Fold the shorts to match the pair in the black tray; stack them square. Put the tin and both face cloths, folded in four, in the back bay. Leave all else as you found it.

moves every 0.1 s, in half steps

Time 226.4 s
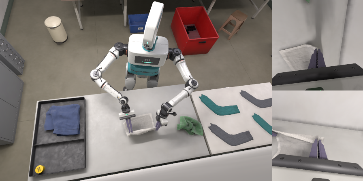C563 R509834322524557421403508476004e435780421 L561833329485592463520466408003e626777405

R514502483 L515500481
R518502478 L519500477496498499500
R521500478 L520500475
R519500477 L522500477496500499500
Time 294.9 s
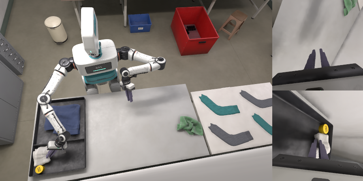C563 R350849276441567454429431491009e350778365 L505813383520585451566451443019e561761443

R529506503500502500500
R530504501
R532504503500502500500
R530506504
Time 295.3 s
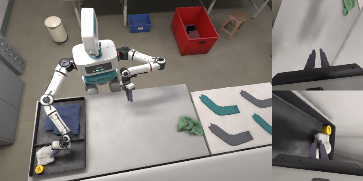C563 R357851276441567455428431492009e355780364 L505813383520585451566451443019e561762443

R530504501500502500500
R528504500
R527502502500502500500
R524502502500502500500
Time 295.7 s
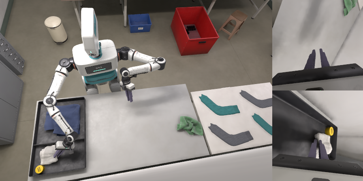C563 R363851277440567456428431492009e360781363 L505813383520585451566451443019e561762443

R522500502500502500500
R516500500498502499500
R511500499
hold
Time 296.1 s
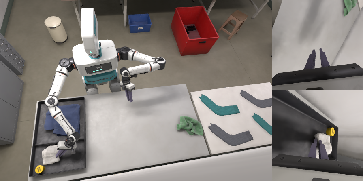C563 R366851277441568456427432493009e362782362 L505813383520585451566451443019e561762443

R502500501
hold
R500500500
hold
R500494500501500498500
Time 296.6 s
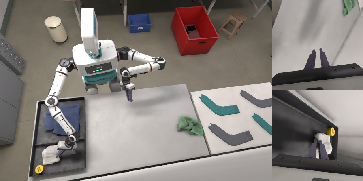C563 R366851277441568456427432493009e362782362 L505813383520585451566451443019e561762443

R499488502501500496500
R499484502499500494500
R499480502501500493500
R499474502502500491500
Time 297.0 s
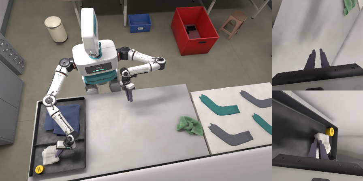C563 R366848277444570457424435492009e359779363 L505813383520585451566451443019e561762443

R497470503500500490500e477476502
R502466504502500488500
R501460506501500486500
R501456506503500484500
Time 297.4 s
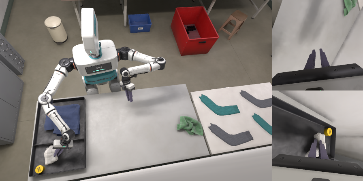C563 R366841278450575457419442491009e353774364 L505813383520585451566451443019e561762444

R503454505502500481500
R505452507502500481500
R505448507502502481500
R506444508502502481500
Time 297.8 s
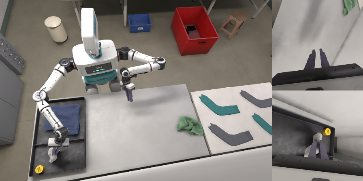C563 R367830279461582458412453491009e347769366 L505813383520585451566451443019e561762444

R509442508502504481500
R512444507501504483500e488472508
R514446509501504483500
R517448511502502481500
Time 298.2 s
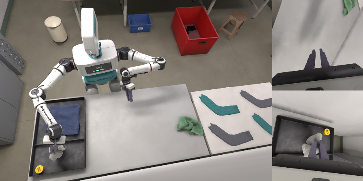C563 R369817281471587460406466493009e344764368 L505813383520585451566451443019e561762443

R517452511502502481500
R517462511501504483500 L498500499499500502500
R520470511500506484500 L498500499499502504500
R523476513500506487500 L498500499497504510500
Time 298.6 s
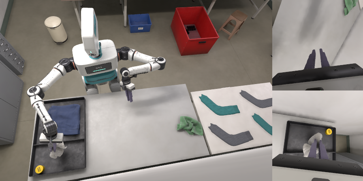C563 R373808283482590462402478495009e342761369 L505813383518585451566452442019e562762444

R524478515501508493500 L494500498493504518500
R530480517501508493500 L493500496493504521500
R536482519501508493500 L495500493493504521500
R538484521499510494500 L495502493493506521500
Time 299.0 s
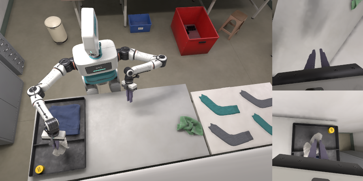C563 R380804287485592463401484501009e344760369 L504813382505584446571459442019e566766454

R542484522499510494500e513486497 L494502495492506519500
R546484523501508493500 L495502493492504519500
R549486525501508493500 L494502492493504521500
R549488525498510493500 L492502491493506521500
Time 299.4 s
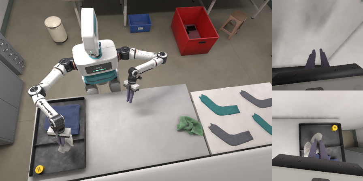C563 R390800292486592464401488507009e347757368 L503814380490581442574467442019e568769465

R552488525498510493500 L492502491493506521500
R552488525501510493500 L495500491492504519500
R554492526501508493500 L494502492493504518500
R551494526499508494500 L492502491495506519500
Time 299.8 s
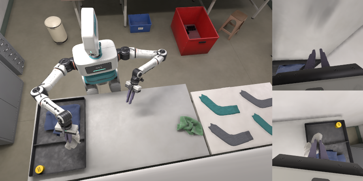C563 R401798298488592464401493514009e352756366 L501814378476575439576475440019e569772474

R549494525499510494500e525490495 L492502491493506521500
R549496525499510494500e528486494 L495502491493506521500
R547496525499510494500 L492502491493506518503
R544496526501512496500 L490500490492508516500
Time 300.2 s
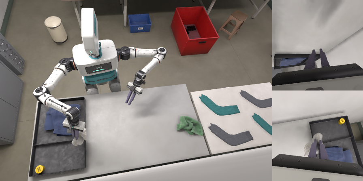C563 R412797304489593464402496521009e358754365 L499815376463568437577484438019e569773480

R542498524500512497500 L490502490493510515505
R544498526498512499500 L492502488493508515500
R544498526498512499500 L487502487494508516506
R544498526501512498500 L486502486493510515500
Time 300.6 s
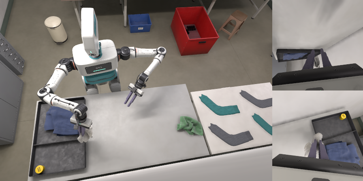C563 R422796309487593465405498530009e365753364 L497815374451559436574489433026e568774481

R544498528501514498500 L484502484492510516500
R544498528498514499500e537480502 L484504484492508516500
R544498528498512499500e536472506 L483504483493508515504
R544498528500512497500e540478505 L481502485493510515500
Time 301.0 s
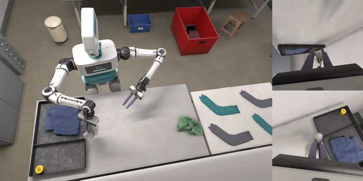C563 R432796316484593466408498539009e374750364 L494816370440549437570494429030e568777479

R542498527500512497500e540482505 L480502483493510515500
R539498525501512498500e539484506 L483504483494508513500
R536498522500510500500e538484508 L484504484495506512503
R532500521498508499500e531488507 L487502487494506511500
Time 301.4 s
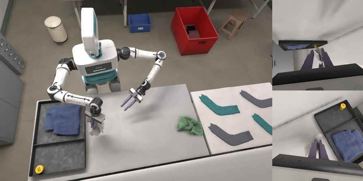C563 R441796321482593468412499547009e382746365 L490817366431540439566498425033e568780475

R529500519498508499500 L487502487494506511500
R524500518501508498500 L489502488496504507500
R521500515501506498500 L492500491496504507500
R515500510498504499500 L494500495
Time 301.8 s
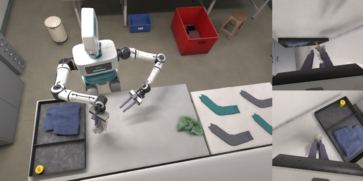C563 R446796325481593469414500551009e388745366 L487817364426533441563500422033e568785472

R511500506498504499500e511488506 L495502496497502503500
R506500505
L498500499
R500500500
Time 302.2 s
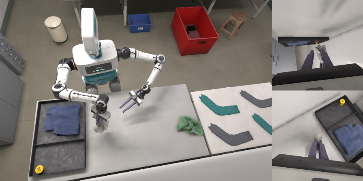C563 R448796326481593468415500552009e389744367 L487817363425531441562500422033e567786471

hold
hold
hold
hold
